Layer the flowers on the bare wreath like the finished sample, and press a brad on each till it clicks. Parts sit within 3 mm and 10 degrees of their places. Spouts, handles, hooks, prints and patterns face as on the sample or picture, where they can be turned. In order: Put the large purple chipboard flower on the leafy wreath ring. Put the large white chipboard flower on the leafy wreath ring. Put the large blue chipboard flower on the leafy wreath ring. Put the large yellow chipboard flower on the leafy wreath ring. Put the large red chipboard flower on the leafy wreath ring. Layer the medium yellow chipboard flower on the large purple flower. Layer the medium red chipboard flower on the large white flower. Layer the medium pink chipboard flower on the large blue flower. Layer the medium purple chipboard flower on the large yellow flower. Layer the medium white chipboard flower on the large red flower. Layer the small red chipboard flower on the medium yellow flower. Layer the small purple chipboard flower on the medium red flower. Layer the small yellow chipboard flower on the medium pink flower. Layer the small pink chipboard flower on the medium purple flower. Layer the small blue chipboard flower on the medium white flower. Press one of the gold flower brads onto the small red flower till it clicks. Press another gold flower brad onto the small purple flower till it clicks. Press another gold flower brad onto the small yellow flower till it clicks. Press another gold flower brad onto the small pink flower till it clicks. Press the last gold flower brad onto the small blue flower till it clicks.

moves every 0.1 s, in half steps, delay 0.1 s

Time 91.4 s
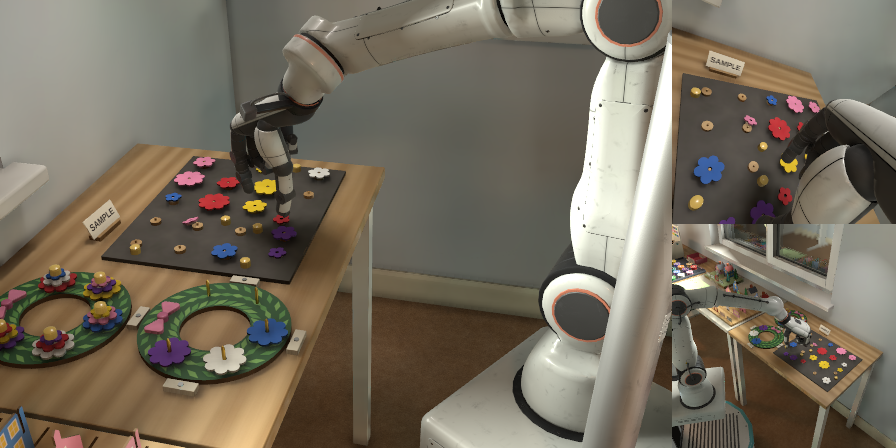C531 R470646523501600499435501576049t521518677i521615678m509562605r486557594l470555585e579551446

R493512607502492501500
R493516607502492501500
R491520606503492502500
R492528593503492502500
R494532573502494501500
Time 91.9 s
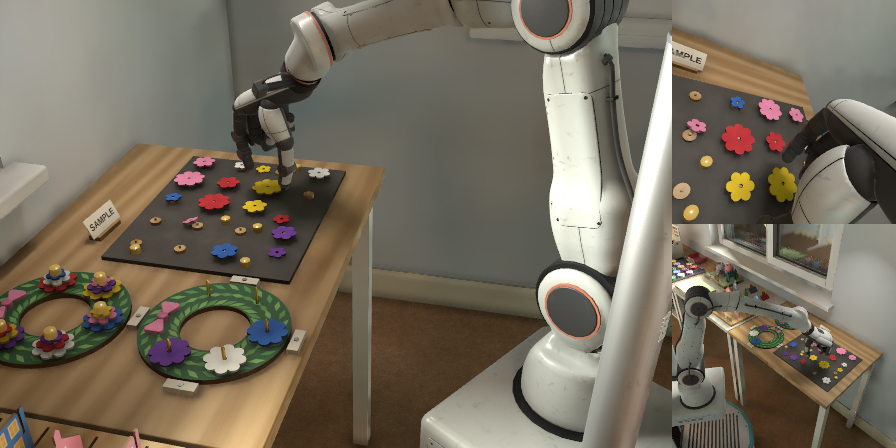C531 R467650551501600499429501571049t521518677i521615678m509562605r486557594l470555585e565554460

R495532548
R498528524
R500516507503500502500
hold
hold
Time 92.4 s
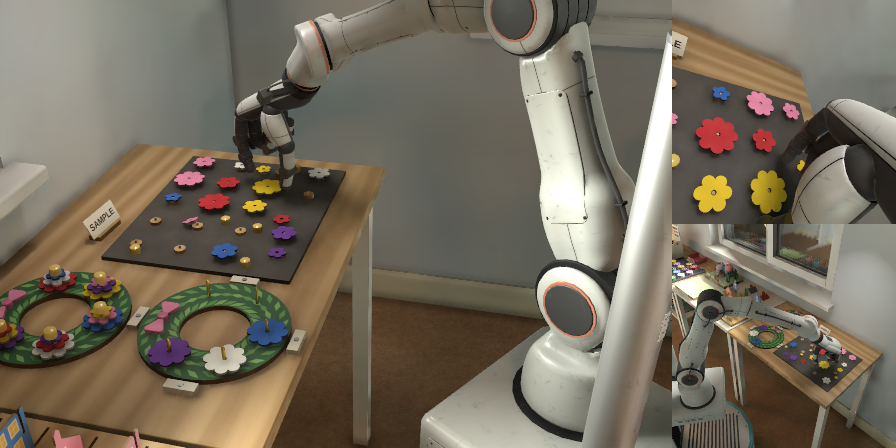C531 R467657561500600500428501569049t521518677i521615678m509562605r486557594l470555585e559557469

hold
hold
hold
R499498497
hold
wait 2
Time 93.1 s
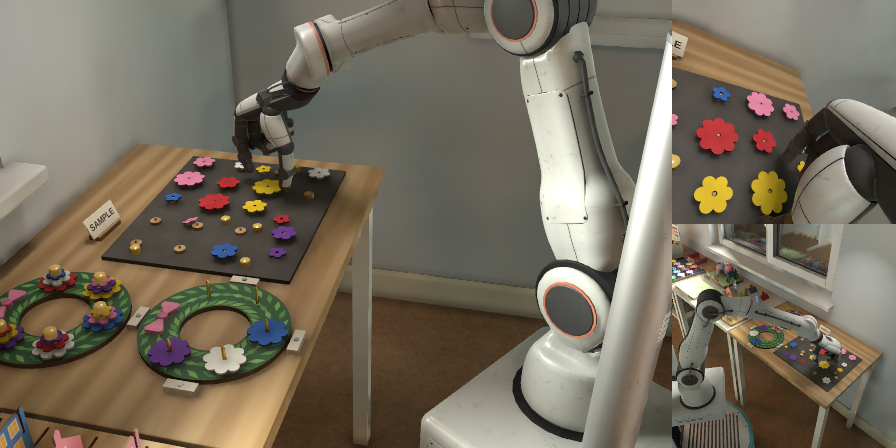C531 R466657560500600500428500569049t521518677i521615678m509562605r486557594l470555585e559557469

R504510498t500504500i500495500
R504520498
R502524497t500504500i500495500
R501518498t500504500i500495500
R501512498t500504500i500495500
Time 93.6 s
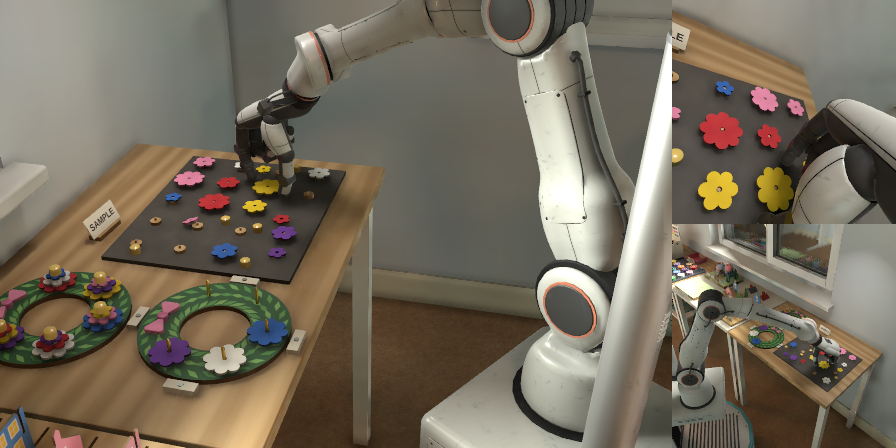C531 R466661560500600500428500569043t521522677i521610678m509562605r486557594l470555585e558557470

Rt500504500i500495500
Rt500505500i500495500
Rt500506500i500495500
Rt500506500i500495500
Rt500507500i500495500
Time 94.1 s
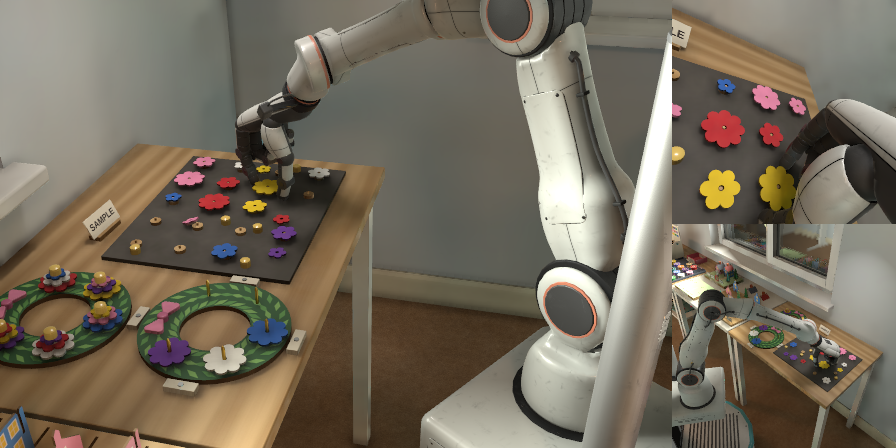C531 R466662560500600500428500569036t521525677i521603678m509562605r486557594l470555585e558558470

R502500501t500507499i500495500
R502498501t500502500i500499500
Rt500504499i500496499m500500498r500500498l500501499
R503498499t501504499m500500496r500500496l500501497
R503496499t500505499i500495499m500500496r500500496l500500496
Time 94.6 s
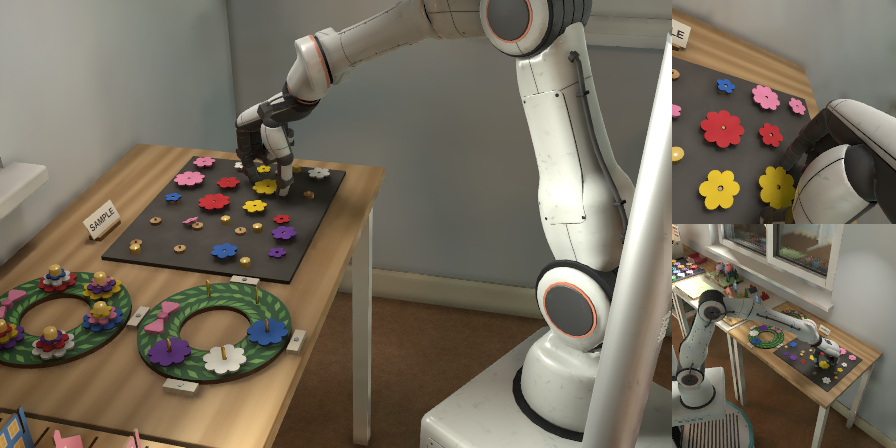C531 R466662560500600500428500569032t521528677i521601678m509562604r486557593l470556584e558558470

R501492498m500500496r500501496l500500496
R501486498
R502478497
R503466488500498500500
R503456474500494500500
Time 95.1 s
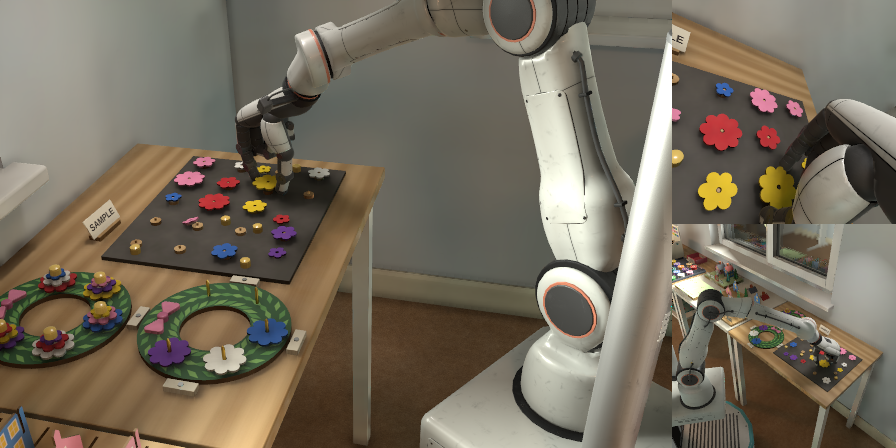C531 R467659560500600500428500569032t521528677i521601678m509562599r486558588l469556580e559557469

R504456454500482500500
R505464436500472500500
R504470426500466500500
R505476424497466501500
R507482425497466501500
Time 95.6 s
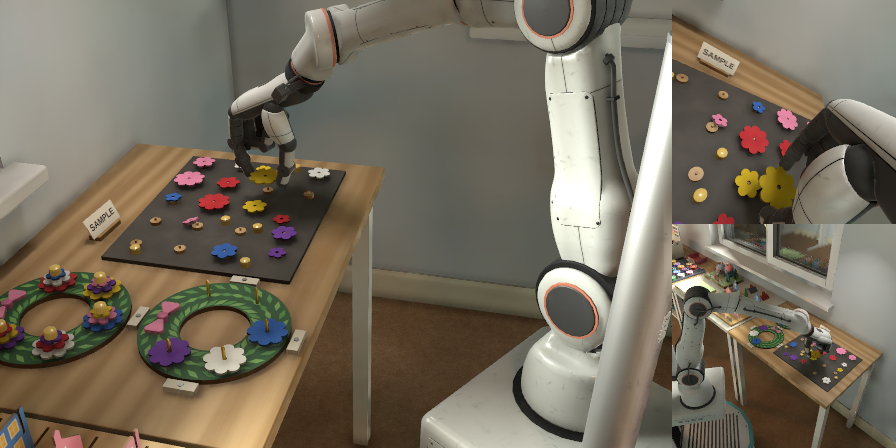C531 R467649545500600501414499552032t521528677i521601678m509562599r486558588l469556579e566553461

R506486422498464499500
R505488420497464498500
R505490420496464500500
R506492422497464501500
R506494422497464501500
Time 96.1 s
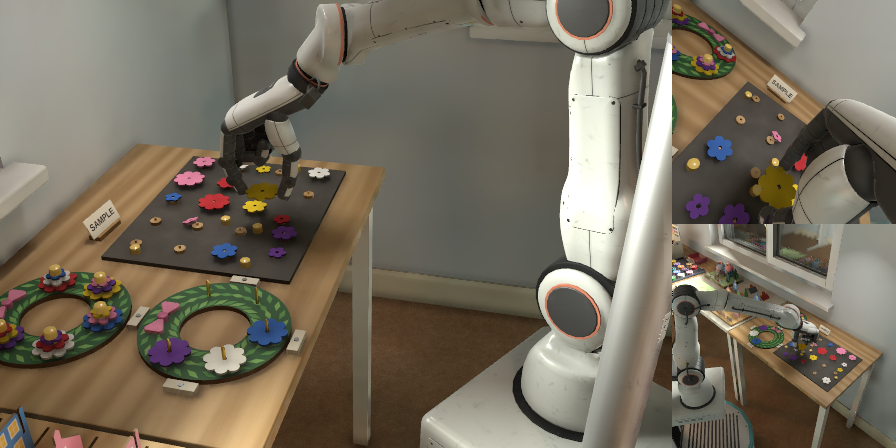C531 R468646524500600501402500521032t521528677i521601678m509562599r486558588l469556579e572551453

R506496422496464500500
R506498422497464498500
R506500422498464499500
R505500420497464501500
R506502422496466500500
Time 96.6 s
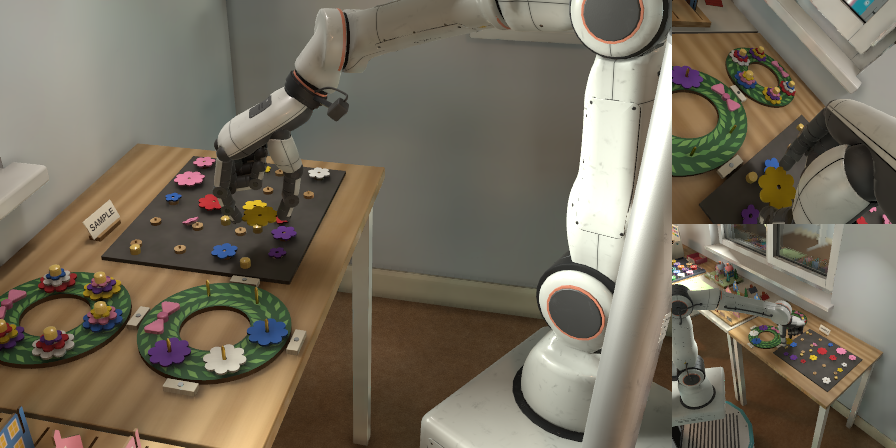C531 R469645503500600502401500488032t521528677i521601678m509562599r486558588l469556579e577551448

R506506422497466498500
R504508426498468499500
R504510433498470499500
R504514449496480500500
R504514470496492500500
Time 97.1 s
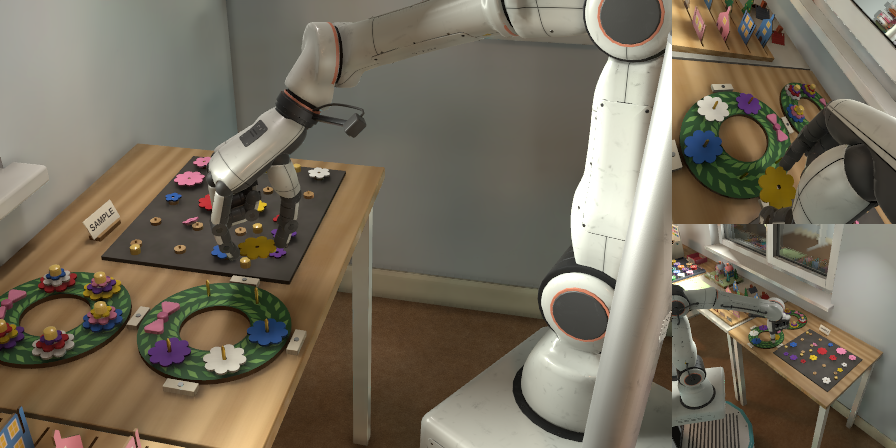C531 R470647483500600501409501459032t521528677i521601678m509562599r486558588l469556579e580551446

R503510488
hold
R502500501500498500500
hold
hold
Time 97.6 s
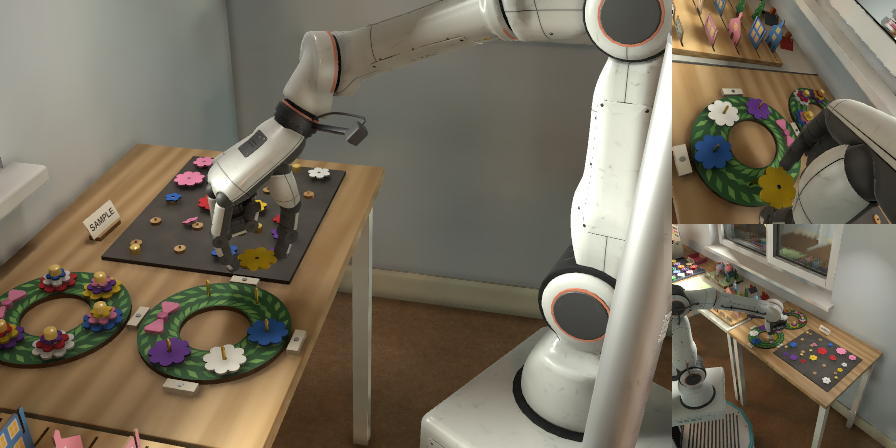C531 R470649480500600500410500457032t521528677i521601678m509562599r486558588l469556579e580551446

R500500488
R500504477
R501508475
R500510479
R501512487
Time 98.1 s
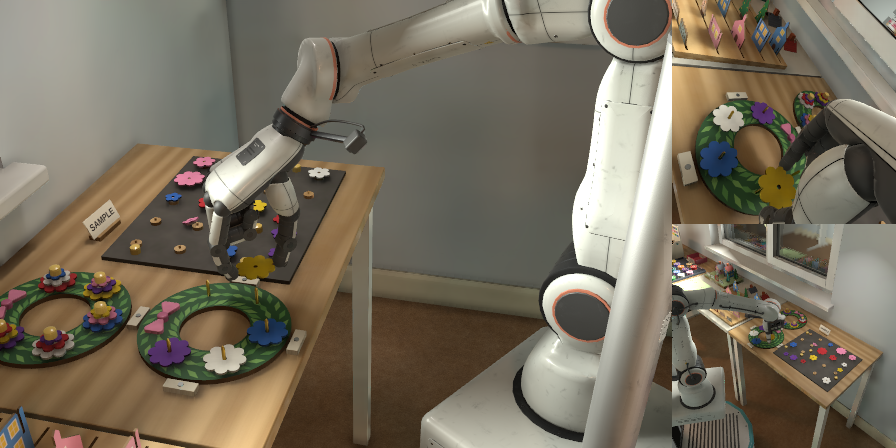C531 R470651476500600500410501457032t521528677i521601678m509562599r486558588l469556579e581551445

R501516491
R500518496
R502520501
R502518501
R502516501
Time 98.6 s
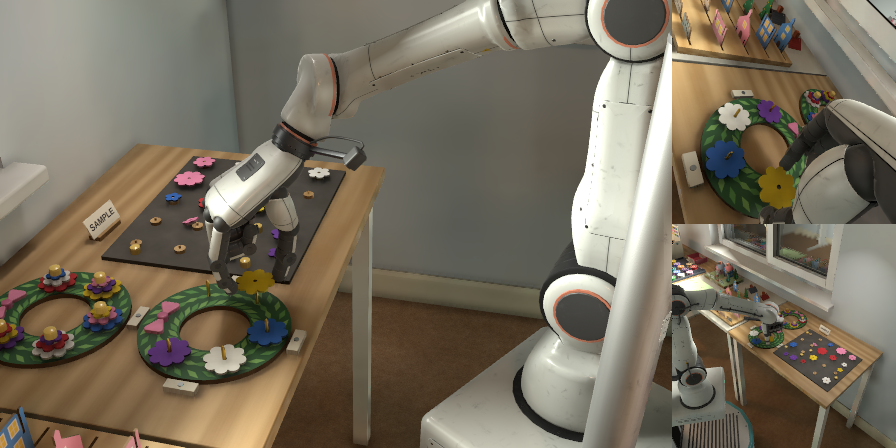C531 R470656475500600500410501457032t521528677i521601678m509562599r486558588l469556579e580551445

R502516501
R502518501
R500518500
R502518501
R503516499
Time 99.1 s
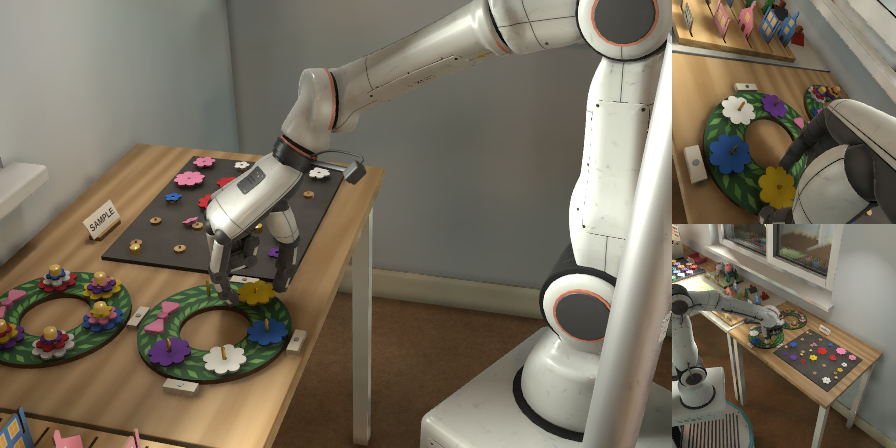C531 R470661475500600500410500457032t521528677i521601678m509562599r486558588l469556579e578551447

R503512499
hold
hold
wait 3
R501500503
hold
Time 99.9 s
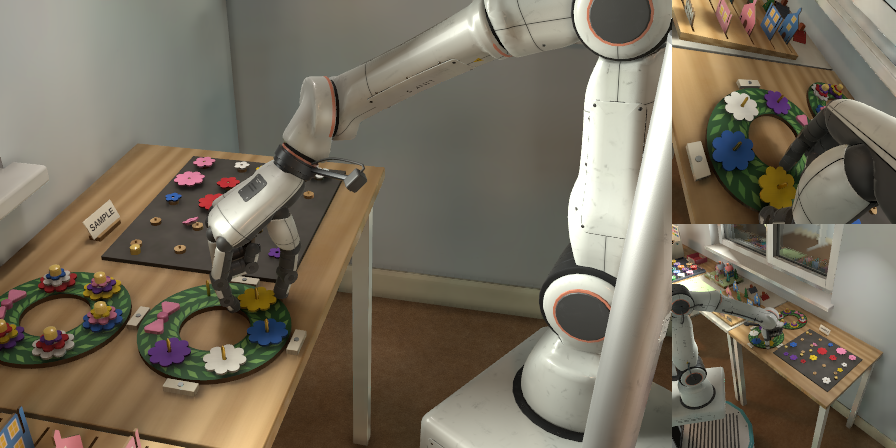C531 R470663474500600500410500457032t521528677i521601678m509562599r486558588l469556579e577551447

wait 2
Rt500503500i500497500m500500499
Rt500501500i500499500m500500499
R500496500t500499500i500501500m500500501
Rt500498500i500502500m500500501
R503498499t500498500i500502500
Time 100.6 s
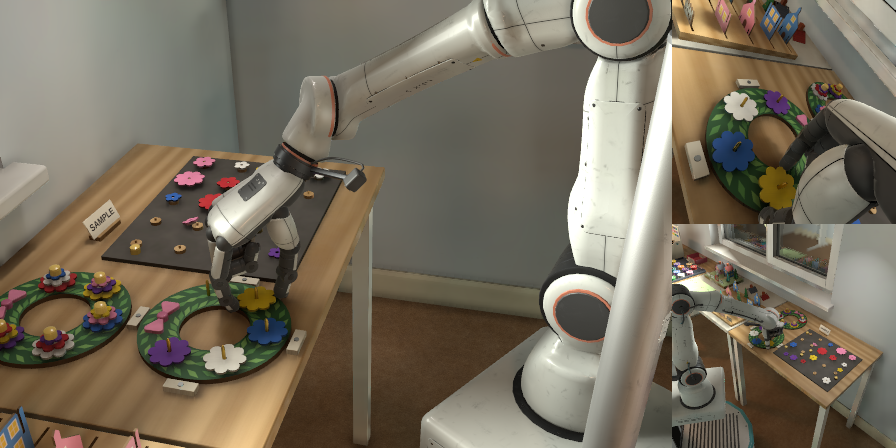C531 R470663475500600500410500457033t521527677i521602678m509562599r486558588l469556579e577551447

Rt500497500i500503500
Rt500493500i500508500m500500502r500500502l500500502
Rt500491500i500511500m500500504r500500503
Rt501494500m500500504l500500502
Rm499500503r499500503l501500502
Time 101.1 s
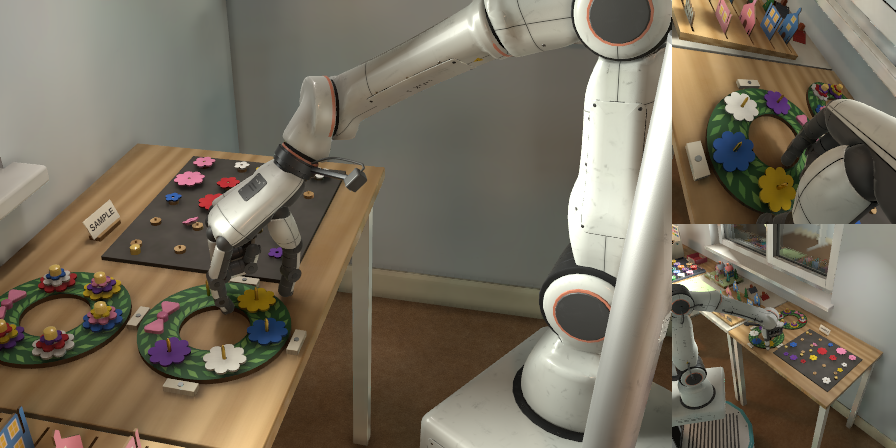C531 R470663475500600500410500457047t520519677i521613678m509562603r486558590l469556581e577551447

Rl501500502
Rm500500501r500499502l501500502
R502496501m500500501r500499502
R502486501l500500501
R500474504500502500500
R495458516500504500500
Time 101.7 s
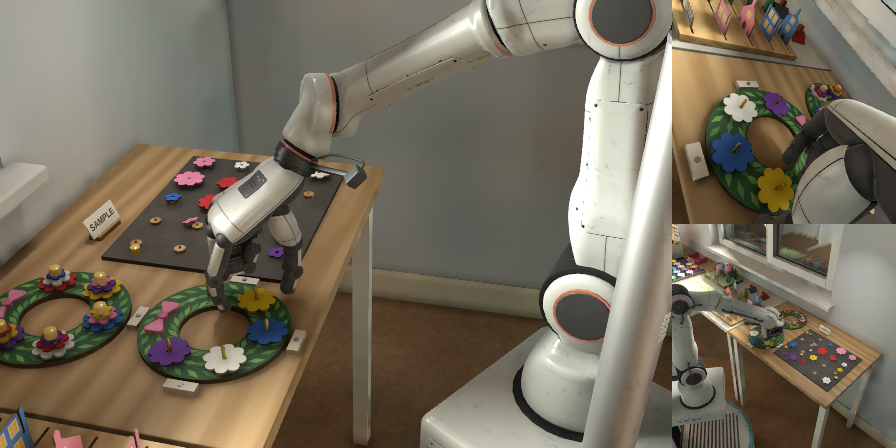C531 R470661475500600500410500457049t521518677i521615678m509561605r486557594l470556584e577551447

R489450535500510500500
R479454560500522500500
R472464581500532500500
R467472588500536500500
R466480589500536500500
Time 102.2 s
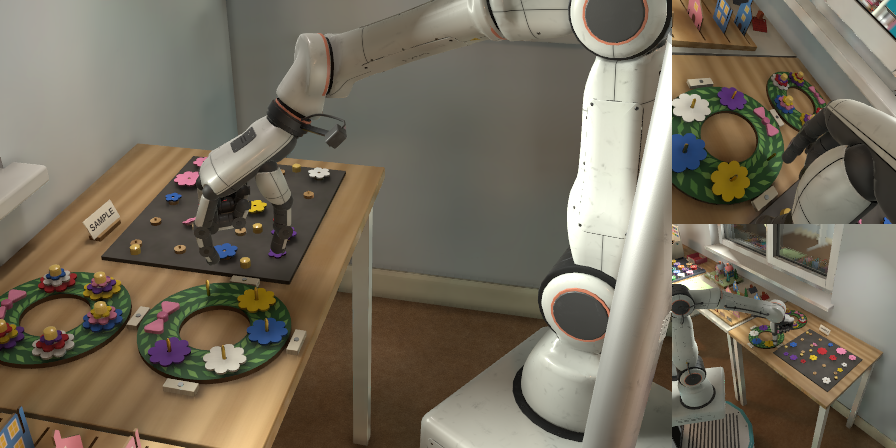C531 R464650490500600500403500475049t521518677i521615678m509561605r486557594l469556584e576551448

R467486592502536501500
R466492594502538501500
R466496594503538502500
R467500592503538502500
R468502590503538502500
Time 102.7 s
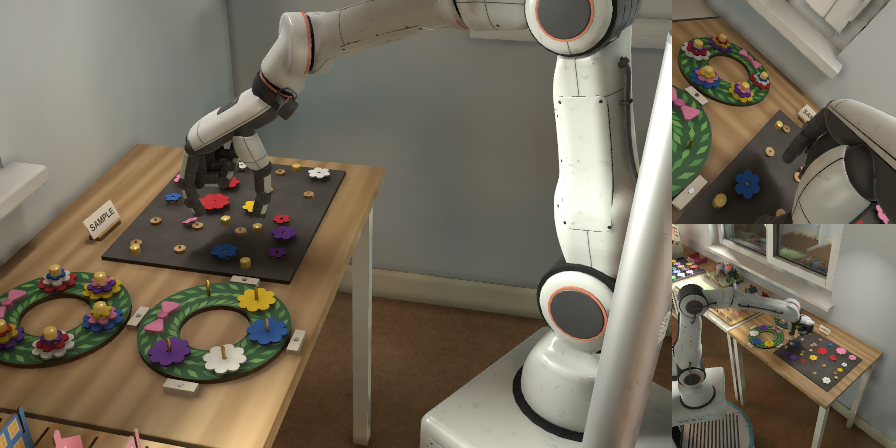C531 R455647515501600499400501510049t521518677i521615678m509561605r486557594l469556584e567552455

R467506592503538502500
R466512589503536502500
R467518588503536502500
R470524580503534502500
R477530563503526502500
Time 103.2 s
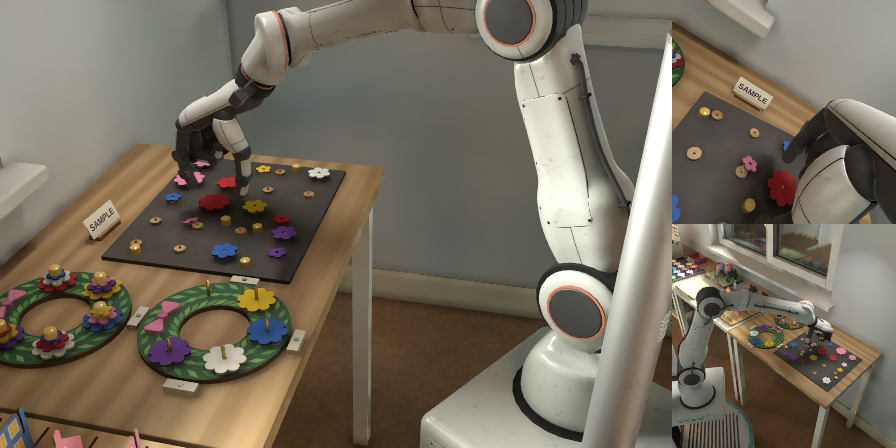C531 R446651539500600498410501543049t521518677i521615678m509561605r486557594l469556584e556557465

R487530539504516500500
R493524519504508500500
hold
R501502498502500501500
hold
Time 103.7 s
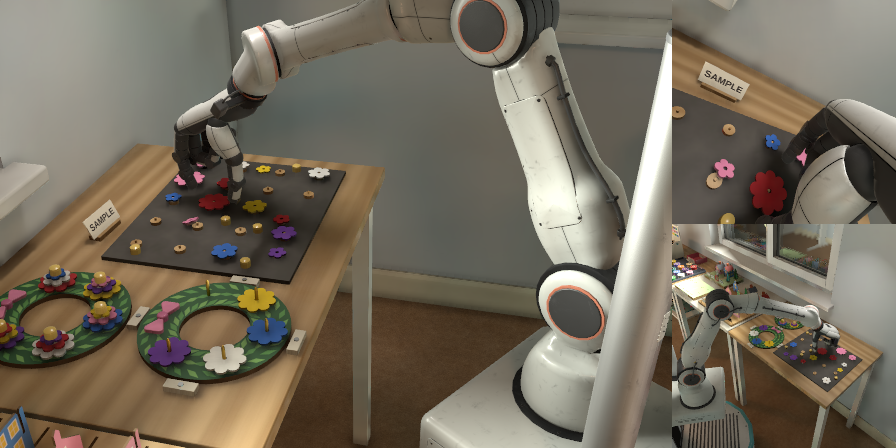C531 R443657547500600500415501553049t521518677i521615678m509561605r486557594l469556584e550561471

R503500499
R503504499t500505500i500495500
R503514499
R502522497t500505500i500495500
R501524498t500504500i500494500
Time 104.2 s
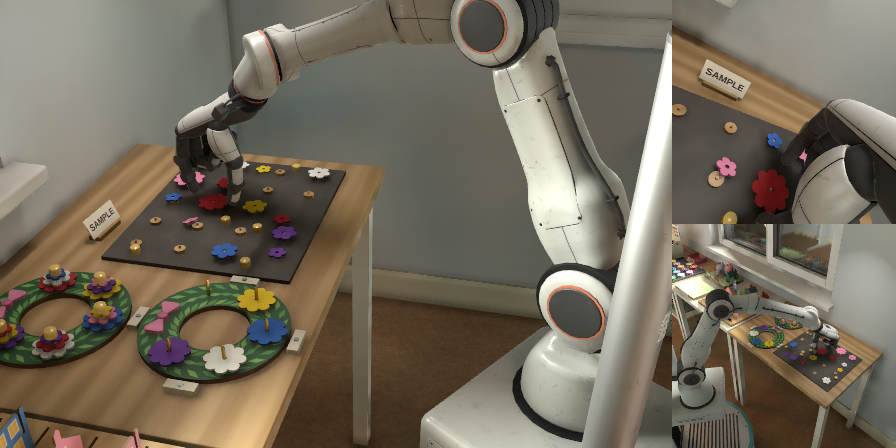C531 R444659547500600500415500553043t522522677i521611678m509561605r486557594l469556584e550561471

R501516498t500504500i500494500
R503508499t500504500i500494500
Rt500505500i500494500
R503500499t500505500i500494500
Rt500505500i500493500
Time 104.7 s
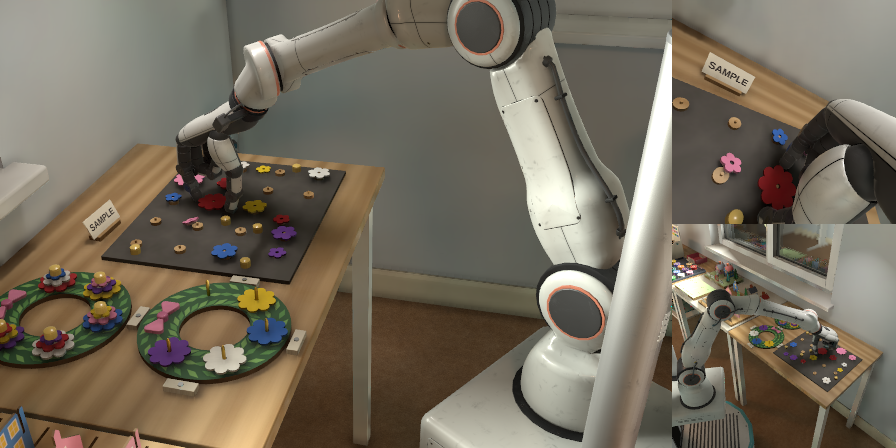C531 R443662547500600500415500553034t522528677i521605679m509561605r486557594l469556584e549561471

Rt500501500i500497500
R503500499t500503499i501494499m500500499r500500498l501500499
Rm500500497r500500496l501500497
Rt500505499i500493499m500500496r500500496l501500496
R503498499i500494499m500500496r500501496l500501497
Rm500501497r500501497l500501498
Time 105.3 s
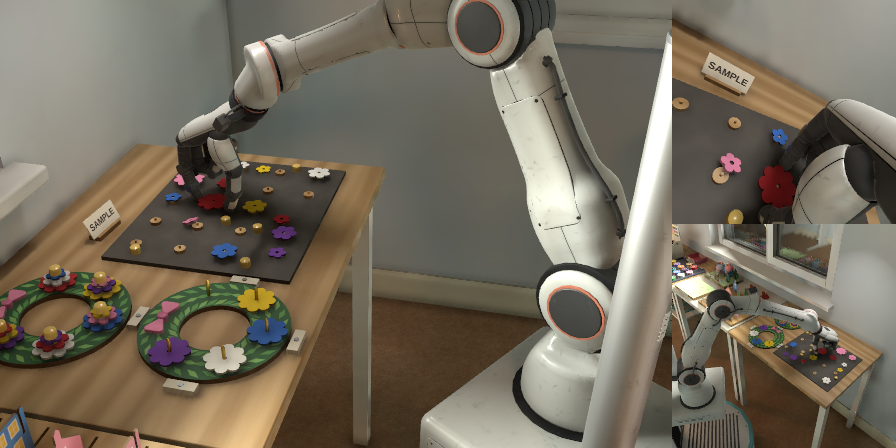C531 R443662547500600500415500553031t521529677i521603679m509561602r486557590l470556581e549561471

R503496499m500501498
R503490499
R500482500
R502474497
R504464486500502500500
